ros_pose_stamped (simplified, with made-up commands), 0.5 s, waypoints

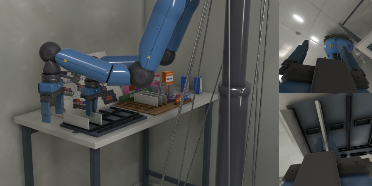R 513 -95 58, 6 -3 -100, -41 -91 0, 19. L 495 328 175, 0 0 -100, 0 -100 0, 94. Base. Camera -177 1686 640, 24 -94 -25, -97 -25 0
right_pose: {position: {x: 0.5134, y: -0.0946, z: 0.0584}, orientation: {x: 0.977, y: -0.210, z: 0.031, w: 0.006}}
right_gripper: {position: 0.0189}
left_pose: {position: {x: 0.4945, y: 0.3278, z: 0.1755}, orientation: {x: -1.000, y: 0.000, z: -0.001, w: 0.001}}
left_gripper: {position: 0.0940}
base: {forward: 0.0000, left: 0.0000, turn_left: 0.000}

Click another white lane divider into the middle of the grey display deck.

right_pose: {position: {x: 0.4999, y: -0.1228, z: 0.0987}, orientation: {x: 0.977, y: -0.210, z: 0.031, w: 0.006}}
left_pose: {position: {x: 0.4947, y: 0.3278, z: 0.1754}, orientation: {x: -1.000, y: 0.000, z: -0.002, w: 0.001}}
base: {forward: 0.0001, left: 0.0001, turn_left: 0.000}
